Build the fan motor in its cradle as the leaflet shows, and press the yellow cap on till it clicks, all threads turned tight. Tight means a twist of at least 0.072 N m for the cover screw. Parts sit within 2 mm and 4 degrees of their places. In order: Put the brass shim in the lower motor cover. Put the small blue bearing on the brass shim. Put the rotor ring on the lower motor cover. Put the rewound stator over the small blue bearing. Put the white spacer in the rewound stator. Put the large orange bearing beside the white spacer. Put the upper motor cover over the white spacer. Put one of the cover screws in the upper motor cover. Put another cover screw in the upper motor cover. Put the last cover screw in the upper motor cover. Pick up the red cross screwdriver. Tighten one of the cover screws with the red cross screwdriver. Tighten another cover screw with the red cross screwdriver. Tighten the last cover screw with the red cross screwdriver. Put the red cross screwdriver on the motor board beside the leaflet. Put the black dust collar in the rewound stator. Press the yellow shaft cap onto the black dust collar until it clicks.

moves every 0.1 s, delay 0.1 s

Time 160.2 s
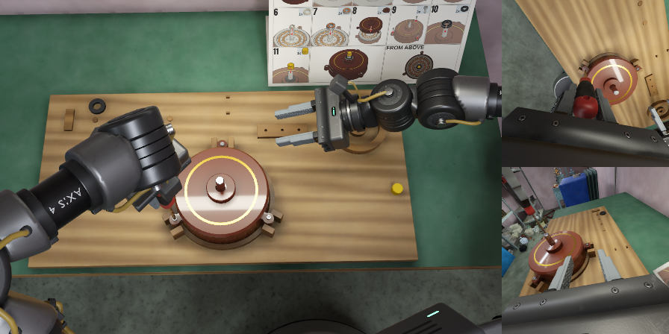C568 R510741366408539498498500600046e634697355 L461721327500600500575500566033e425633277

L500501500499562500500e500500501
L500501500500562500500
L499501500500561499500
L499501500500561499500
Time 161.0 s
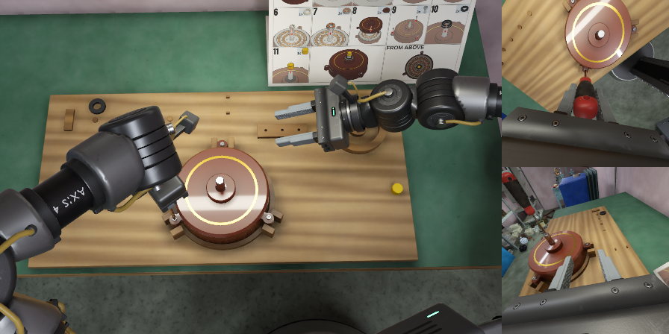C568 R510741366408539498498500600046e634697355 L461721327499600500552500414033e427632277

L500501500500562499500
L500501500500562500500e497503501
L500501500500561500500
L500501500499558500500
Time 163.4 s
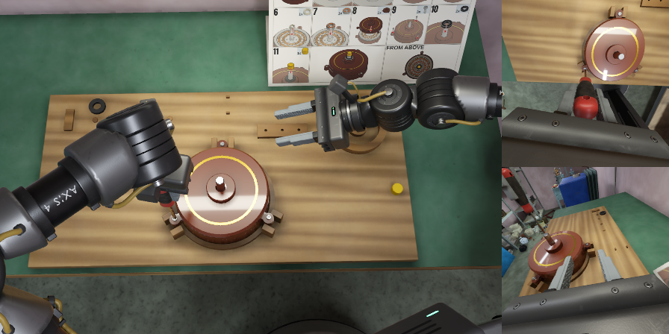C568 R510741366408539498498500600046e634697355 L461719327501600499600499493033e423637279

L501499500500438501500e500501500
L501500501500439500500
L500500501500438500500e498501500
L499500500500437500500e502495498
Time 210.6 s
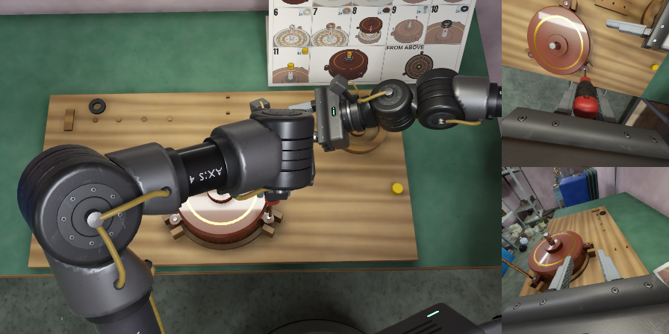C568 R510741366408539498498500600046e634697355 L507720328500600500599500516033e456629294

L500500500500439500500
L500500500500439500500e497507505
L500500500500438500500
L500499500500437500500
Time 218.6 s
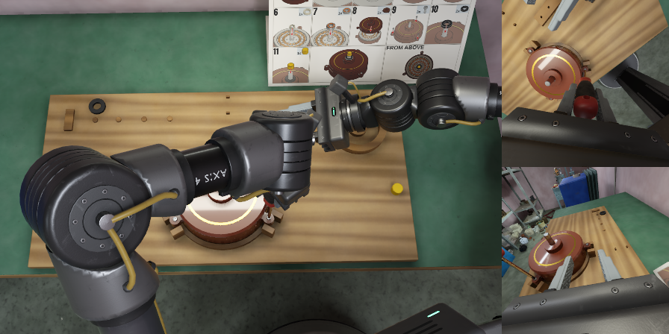C568 R510741366408539498498500600046e634697355 L506722328500600499552500415033e459626292

hold
hold
hold
L499500500500514500500
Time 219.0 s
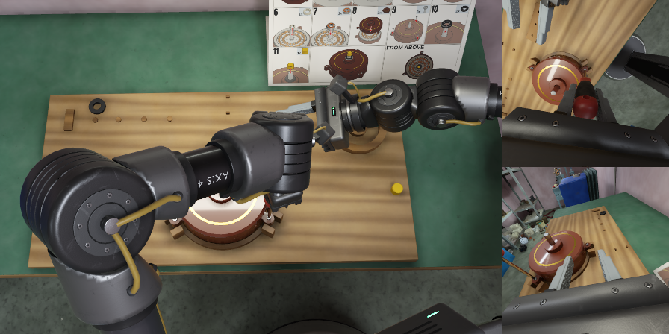C568 R510741366408539498498500600046e634697355 L506722327500600500533500406033e459626291

L499500500500530500500
L499500500500538500500
L500500500500536500500e506494496
L500500500501523500500
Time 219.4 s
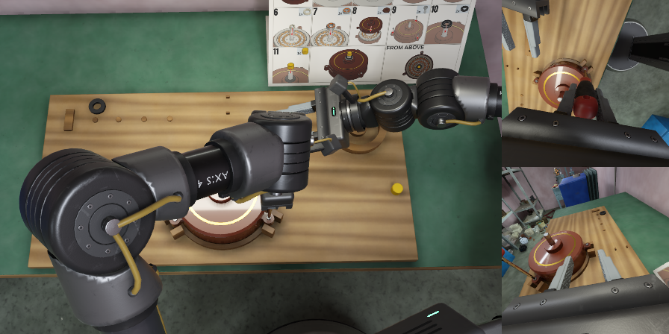C568 R510741366408539498498500600046e634697355 L506722328500600500500500400033e460625291

hold
hold
L500500501500500500500
hold
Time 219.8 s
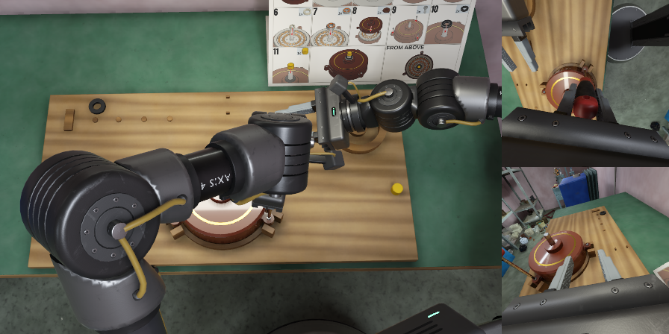C568 R510741366408539498498500600046e634697355 L506722327500600500480500402033e461624290

hold
L500500500501515500500
L500500500501530500500
L500500500500538500500
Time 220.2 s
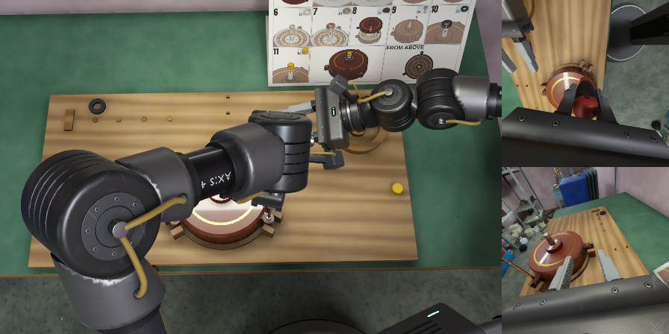C568 R510741366408539498498500600046e634697355 L506722328500600500474500404033e461624290

L500500501500536500500
L500500501500524500500
hold
hold
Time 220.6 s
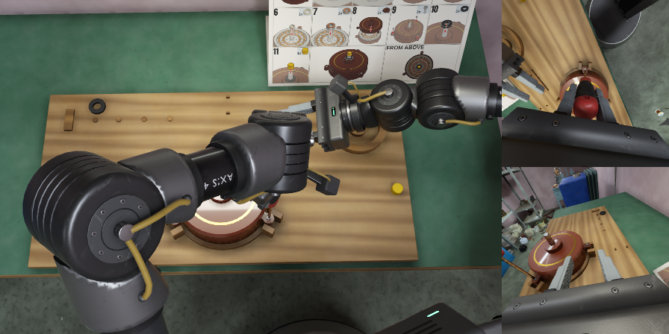C568 R510741366408539498498500600046e634697355 L506722328500600499434499425033e462623289

L500500500501501500500
hold
hold
L500500501501516500500e504497496
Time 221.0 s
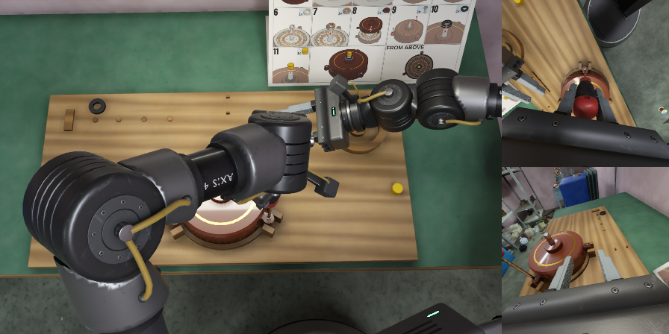C568 R510741366408539498498500600046e634697355 L506722328500600500433500426033e462623289

L500500501501529500500
L500500501501524500500
L500500501501511500500
hold
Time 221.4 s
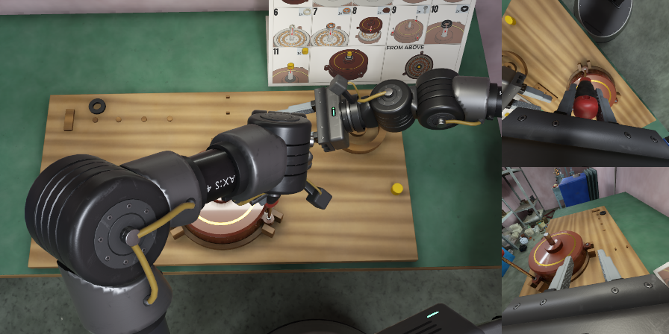C568 R510741366408539498498500600046e634697355 L506722328500600500416500445033e463622288

hold
L500496500501499500500
L500492500501496500500
L501491502501489500500
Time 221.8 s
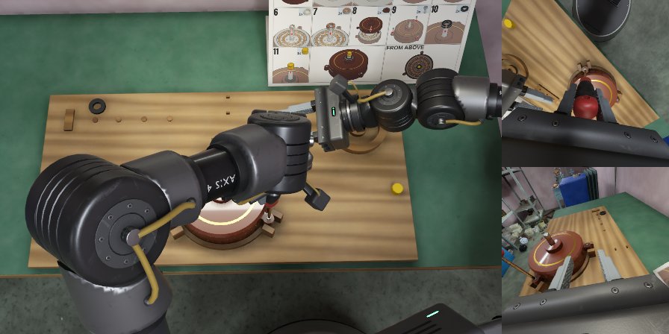C568 R510741366408539498498500600046e634697355 L506722328500600500415500447033e463622288

L502494502500482500500
L503497504499470500500
L504497507499460499500
L505497508500454498500e497505506
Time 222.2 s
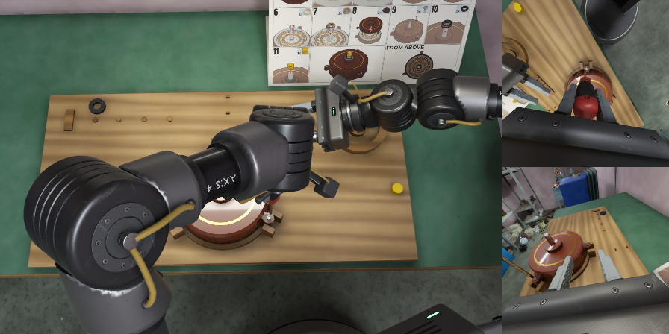C568 R510741366408539498498500600046e634697355 L507719329500600500431500427033e463622288

L504496508500452498500
L503496508499451497500
L501496508498450496500
L499497509498451495500
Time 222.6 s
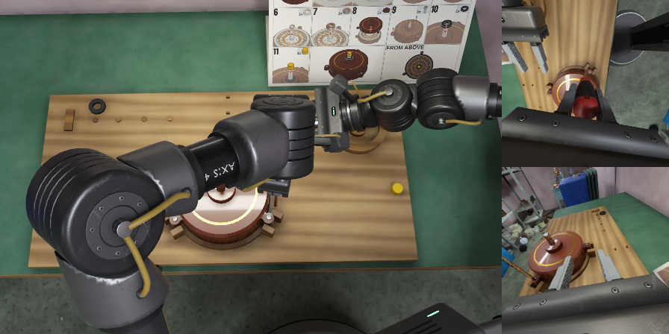C568 R510741366408539498498500600046e634697355 L508718332503600500491500400033e461624291

L499497509497451495500
R501497498 L498497509496451494500e484511505
R504494496 L497497508495451494500
R507488494 L497498508493451493500
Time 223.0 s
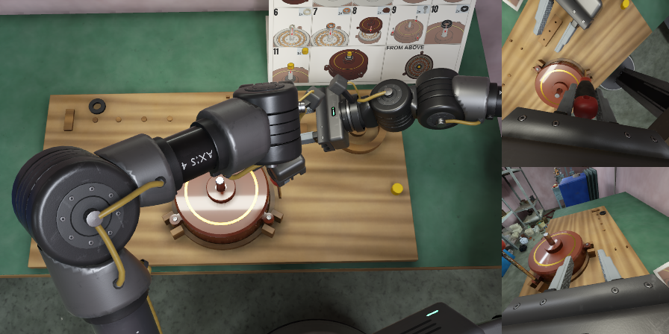C568 R510741366408539498498500600046e634697355 L508716336510599500556494418033e455629293

R510484492 L496499509492452492500
R512479490 L494500509491452491500
R514477487 L492501509490451491500
R515475486 L491501509488452491500e474520502
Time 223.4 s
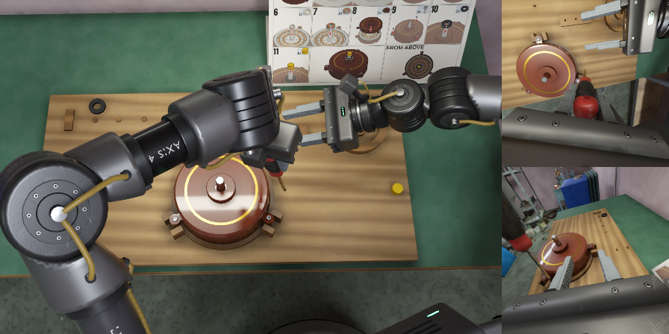C568 R513736364408539498498500600046e638693354 L507716339520598500592481465033e445636296

R514475486 L491502509486452489500e473522501
R512477487 L491502510484454488500
R507481488 L490504510482455488500
R499486489 L488505511480455487500
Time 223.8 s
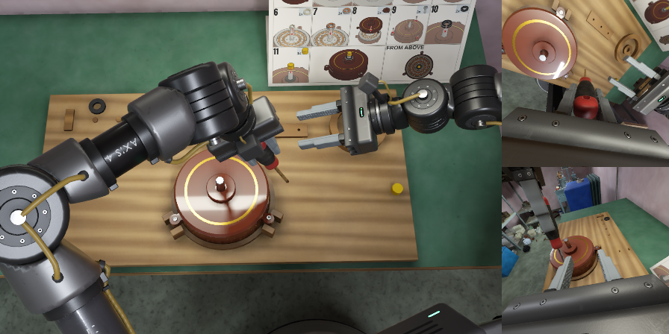C568 R519726358408539498498500600046e645687351 L503717343534594500589468534033e434646296

R492491490 L487506510479456487500
R484496490 L487507510478460487500
R479499490 L489507508479465488500
R479501492e479496508 L492506507483474490500
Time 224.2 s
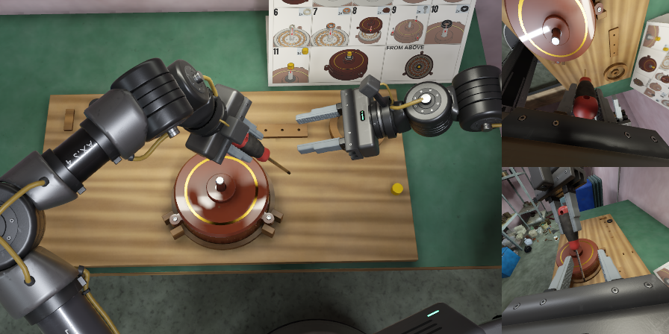C568 R517721354408539498498500600046e643685351 L498719348552586501538476589033e423659296

R482501493 L495504504489484494500e490512496
R487500495 L498501502495492497500
R493500496 L500499500
hold
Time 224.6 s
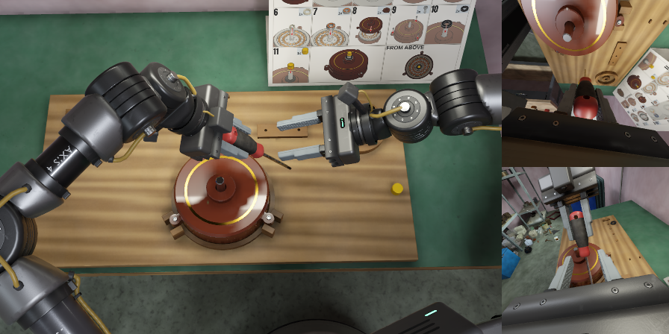C568 R509721351408539498498500600046e636684354 L495721350560580501511491599033e418665295

hold
hold
R495502500
R489504499
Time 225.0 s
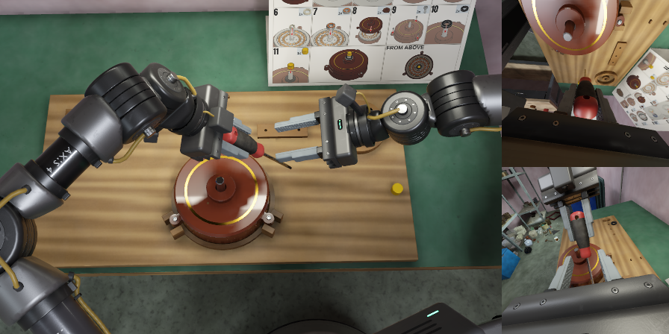C568 R509721350408539498498500600046e635684354 L495721350560580501510490599033e418666295

R483507498
R480509498
R479509499
R480508500
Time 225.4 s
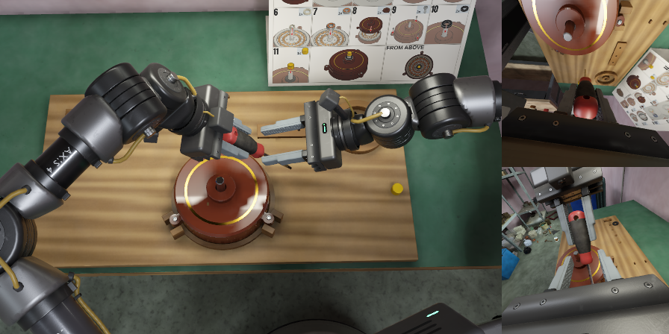C568 R502724350408539498498500600046e629686356 L495721350560580501510490599033e418666295

R486506500
R492504499
R497501500
hold
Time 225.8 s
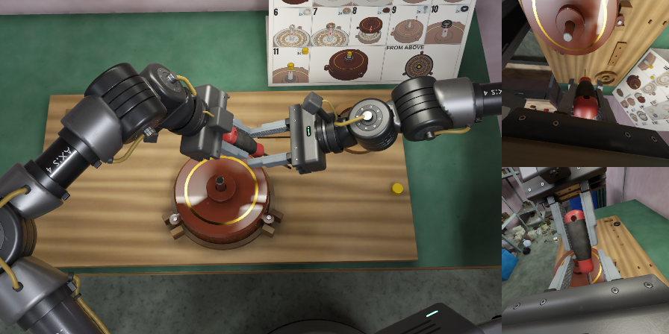C568 R496726350408539498498500600046e622688358 L495721350560580501511490599033e418666295

hold
R500499499500500500460
R500500499500500500460
R500500500500500500460
R500500500500500500466
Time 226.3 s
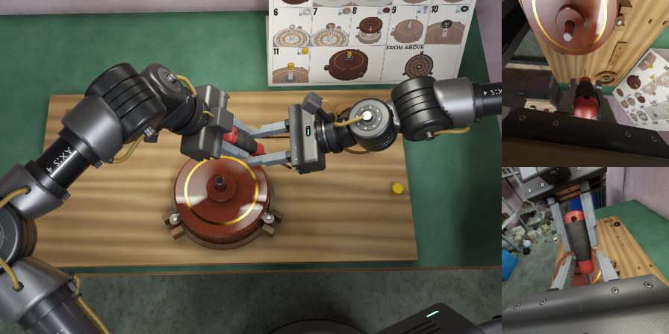C568 R496726350408539498498500600033e622688358 L495721350560580501511490599033e418666295

hold
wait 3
L500500500499500500517
hold
hold
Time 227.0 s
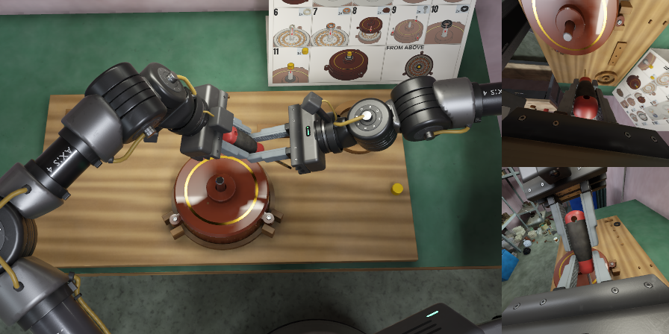C568 R496726350408539498498501600027e622688358 L495721350560580501510491599038e418666295

hold
L499498499
L497495499
L493490499
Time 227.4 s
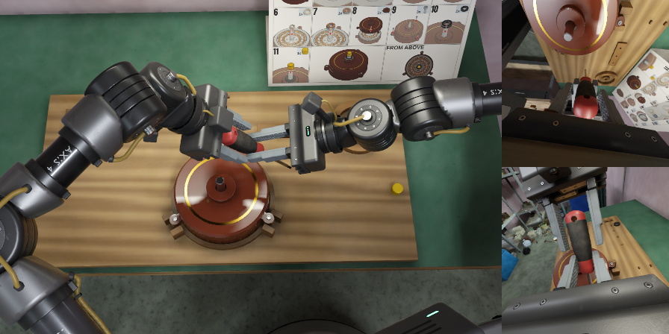C568 R496726350408539498498500600027e622688358 L495721350560580501510491599050e418665295

L488484500
L483478499
L478476498
R501500502500500499500 L473481495
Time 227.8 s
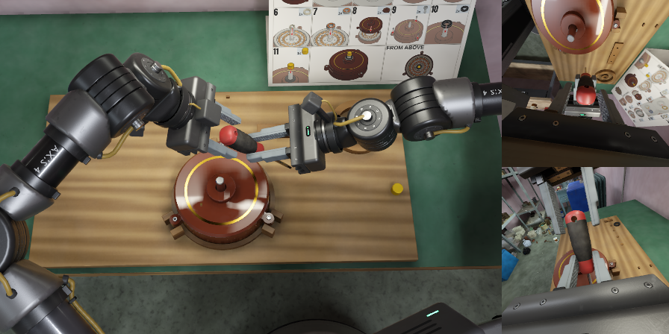C568 R496726350408539498498500600027e622688358 L489714350560580501510491599050e417662292

R502501506500500497500 L469491492
R504502513500500494500 L464501489
R506504522500500489500 L460510486500500501500
R507505530501500485500 L457515485500499503500
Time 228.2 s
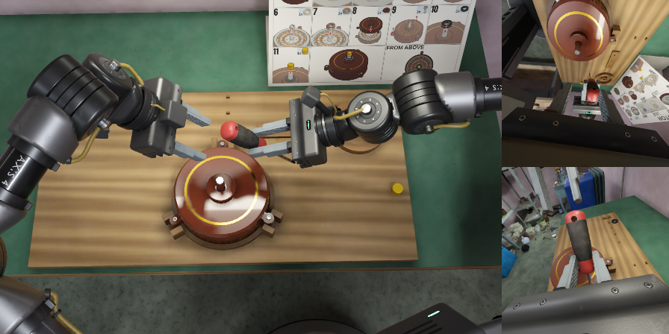C568 R497727354411545498498500600027e622686358 L476711346560580501510491599050e412659285

R509506536501500482500 L454517485499498506500e486498479
R510508539500500480500 L450519487498496511500e492492483
R509511539500500480500 L448519489498495516500e497489487
R504517538501501480500 L445520490498494519500e501484489
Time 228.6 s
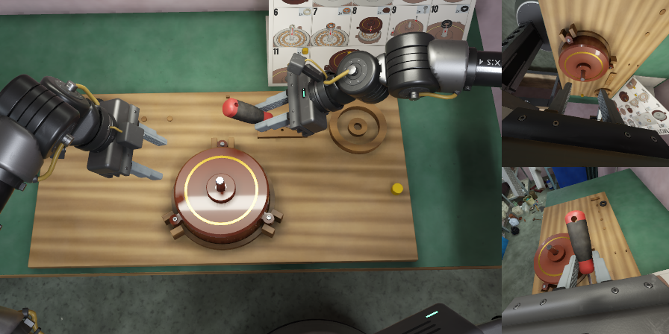C568 R501730368425566498497501600027e616675357 L457718340551586502507493600050e406659277

R497525534501501480500 L444519491497494520500e504481491
R489532531501501480500 L442519491497493521500e505484495
R484538529501500481500 L443519491497493521500e503491497
R482541528501500482500 L446518491498494520500e502495499
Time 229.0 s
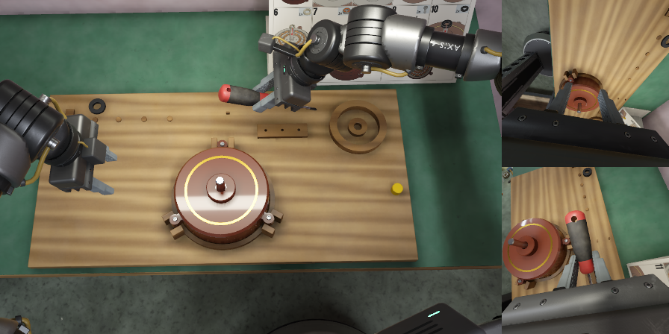C568 R499741382445584498498501600027e597669356 L434726337526597502499498600050e407654273

R482542526501500482500 L451515492498494518500
R484539522501500484500 L461511494498495515500
R487535517501500488500 L473508496499497511500
R491529511502500492500 L485504498499498506500
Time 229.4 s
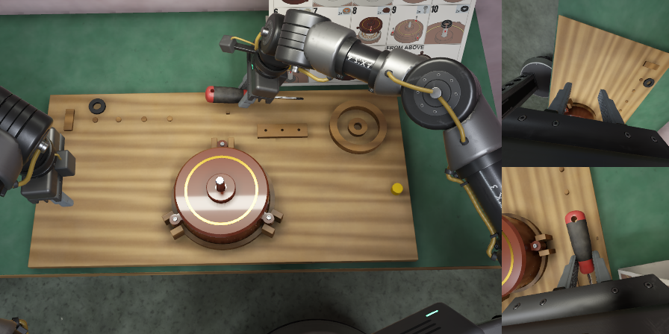C568 R492757392466594498498502600027e566676349 L416732334504600500492500600050e407653272

R496524505 L495501499500499503500
R499519502
R501514501
R501509500
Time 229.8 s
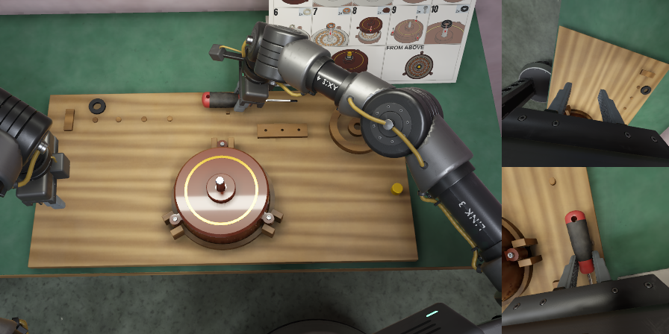C568 R491766394471596499498500600027e554687344 L413733333500600500491500600050e407653273

R500505499
R500502500
R500500500
hold
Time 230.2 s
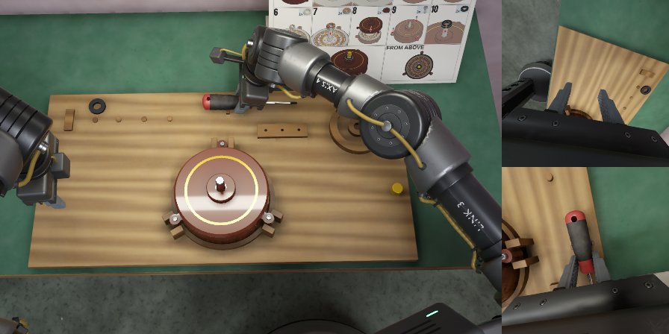C568 R491768394471596499498500600027e554688344 L413733333500600500491500600050e407653273

hold
hold
R500500500500500500513
hold
hold
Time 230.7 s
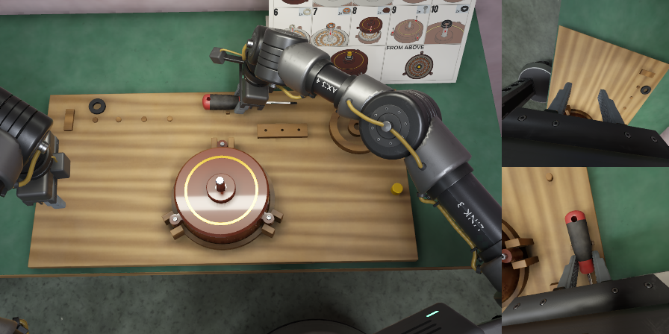C568 R491768394470596499498500600033e553688344 L413733333500600500491500600050e407653273

hold
R501499500 L500500500500501500500
R501497500 L495502500500504500500
R502493500 L489505499500508500500
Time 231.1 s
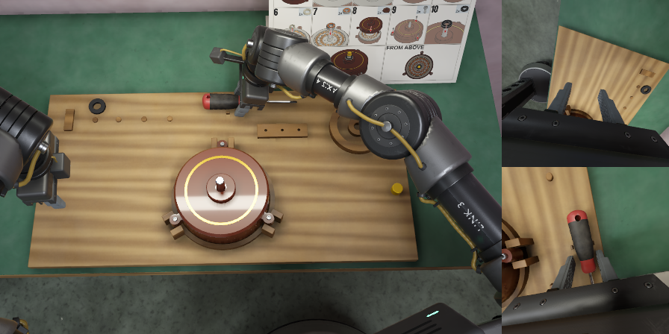C568 R491768394470596499498500600040e553688344 L413733333500600500492500600050e407653273

R504487500 L478511497500515500500
R506482500500501499500 L467516496500521500500
R510476497499503498500 L457520495500528500500
R513471493499505496500 L451523495500532500500
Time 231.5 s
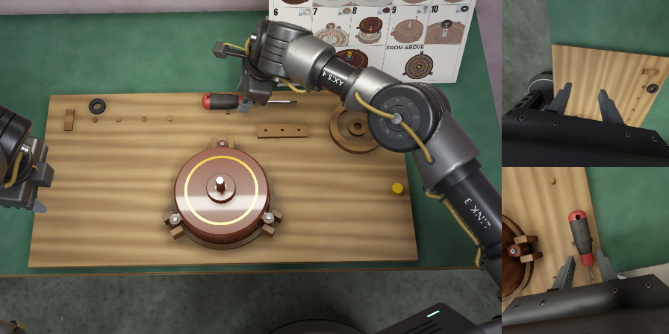C568 R493762394471596500499500600040e556684345 L403738332501600500516500599050e405655272

R518467489498509494500 L450523495500534500500
R522465484498513491500 L450523495500534501500e494520504
R527462480497517488500 L449523494501534501500e493527507
R527462477497518487500 L449524494501533501500e496527511
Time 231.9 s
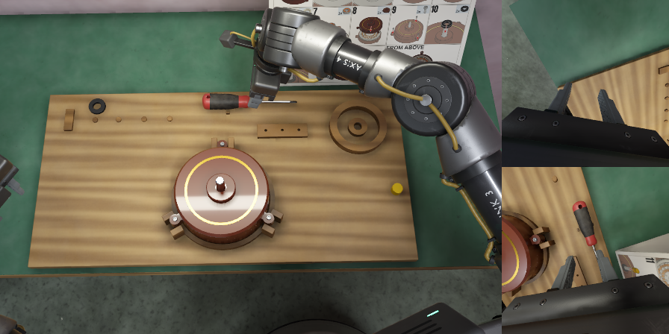C568 R500749389480598501514501599040e561671345 L383747330501600499559500581050e403661273

R525465477497517487500 L453522495500531501500e500527514
R522469480497515489500 L460519497500527501500e503527518
R518479486498512491500 L472513498500519500500e504522515
R512487491498508494500 L482508499500513500500e504514511
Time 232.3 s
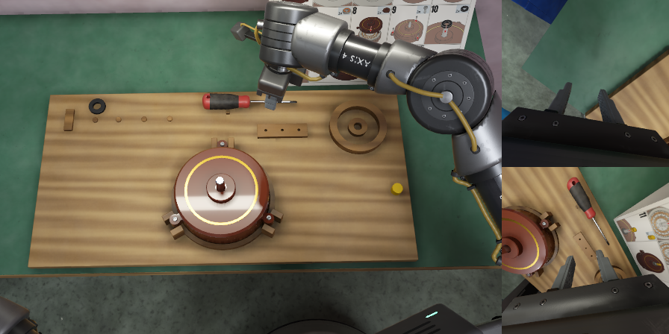C568 R510735381496600501536501593040e562658341 L365756328501600500586500551050e402673279

R506494495 L492503500e502507505
L497501500500502501500e500503501
hold
hold
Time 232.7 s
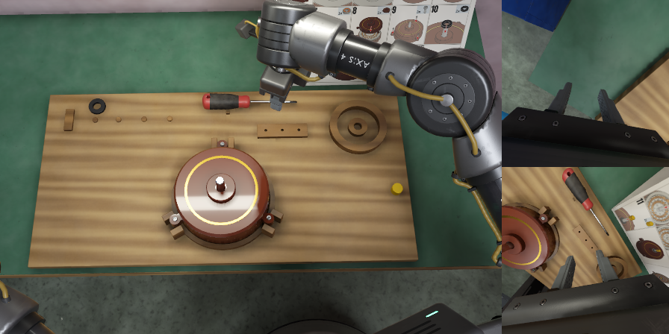C568 R512733379500600500540500592040e561656339 L362757328500600500590500544050e404677282

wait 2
B500500499
B500500491
B500500477
R502500501 L502499502 B500500460
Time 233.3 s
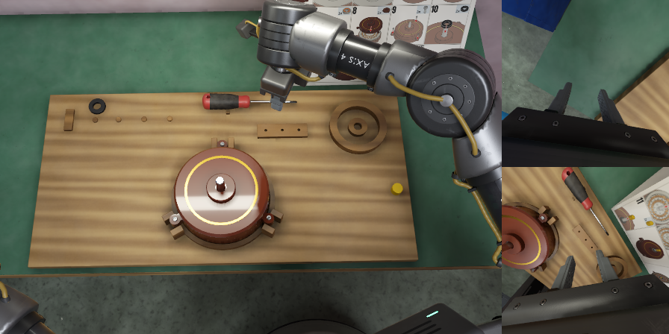C568 R513733379500600500541500591040e562656339 L362757329500600500590500543050e404676283

B500500447
L504499502 B500500437
R503500500 L503499501 B500500432
B499500433
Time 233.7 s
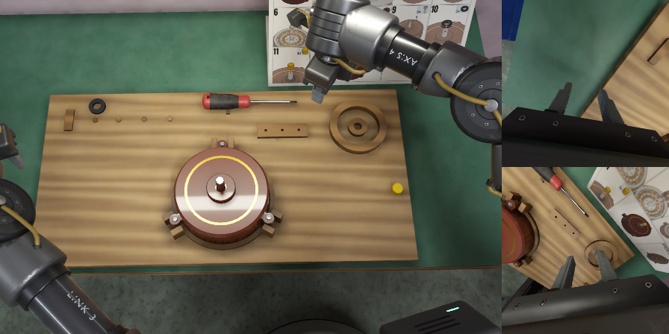C568 R536733384500600499554500584040e578656336 L380757357500600500596500529050e414677305

B499500436
B499500445
B499500456
R498500500 L498500499 B499500471
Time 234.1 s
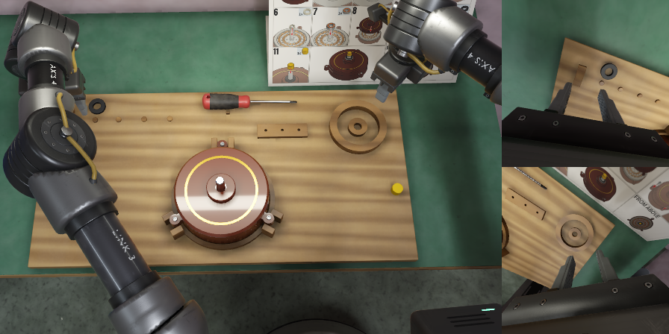C568 R565733383500600499569501572040e598656328 L407757386500600499599500511050e430677329

B500500487
R497499500 L496500498
hold
hold
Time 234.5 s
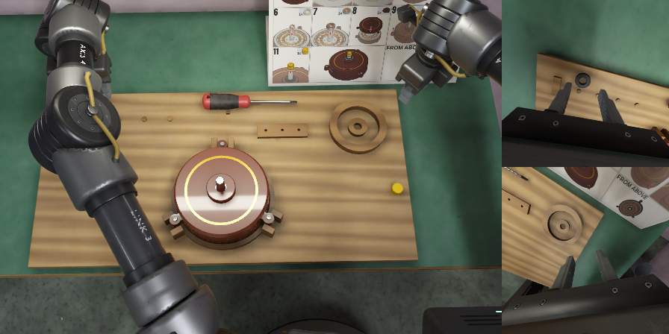C568 R573733382500600499573501569040e603656326 L415757393500600499600500505050e436676335

R501500499
hold
hold
hold
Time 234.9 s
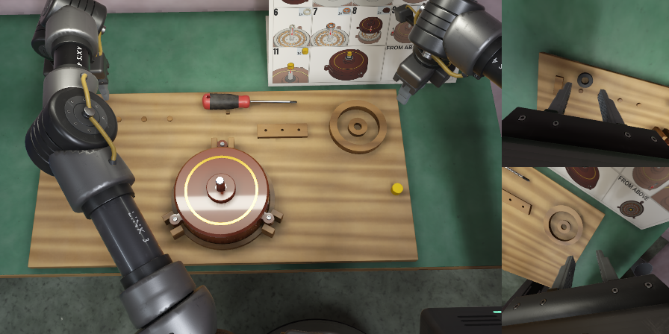C568 R573733382500600499573501569040e602656326 L415757393500600500600500506050e435676334

hold
L500505500
L500510500
L500517500
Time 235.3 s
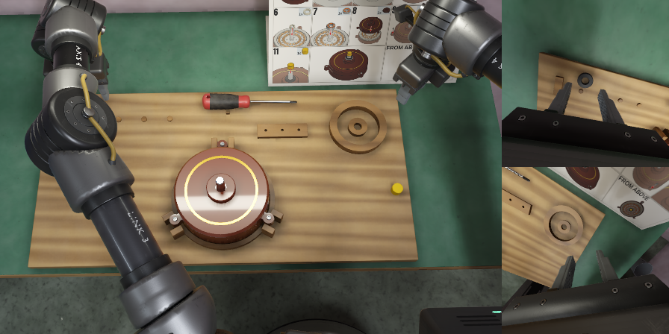C568 R573733382500600499573500569040e602656326 L414758393500600500600500505050e435677334

L499521501e500517503
L499521501e499518503
L499518501
L500512500
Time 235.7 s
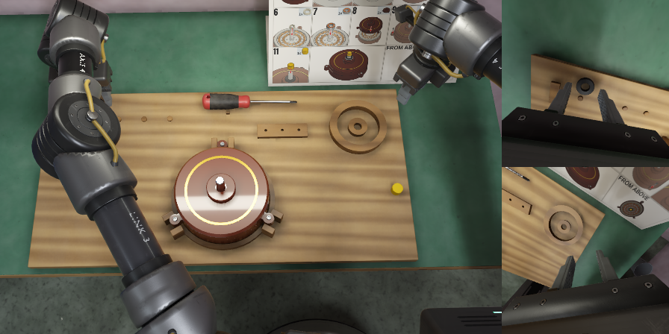C568 R573733382500600499573500569040e602656326 L414765393500600499600500506050e435683335

L501506500
L501502500
hold
hold
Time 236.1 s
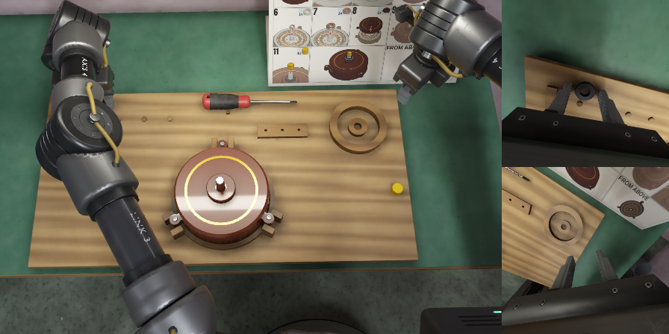C568 R573733382500600499573501569040e602656326 L414769393500600500600500506050e435685336

hold
L500499500500500500460
L500499499500500500460
L500499499500500500460
L500500500500500500460
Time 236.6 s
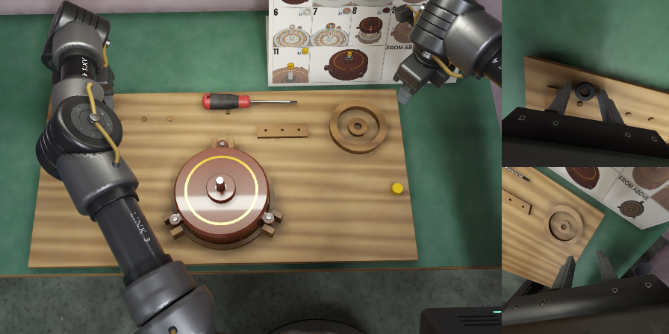C568 R573733382500600499573501569040e602656326 L414769393500600500600500505043e435685336

L500500500500500500490
L500500500500500500490
R501500500 L500499500500500500490
R505500500 L500497500
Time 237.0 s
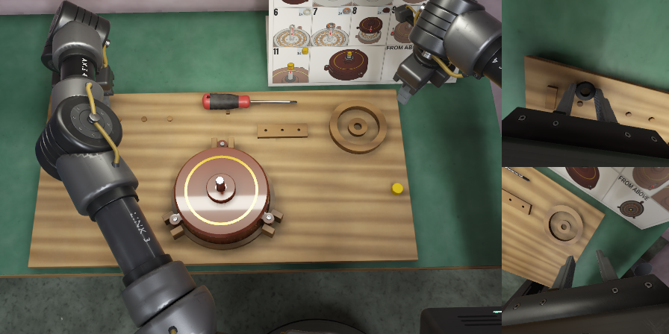C568 R573733382500600499573501569040e602656326 L414769393500600500600500506034e435685336

R510500500 L501493499
R517500500 L504486497
R521499499 L508481494
R521499499 L517477487
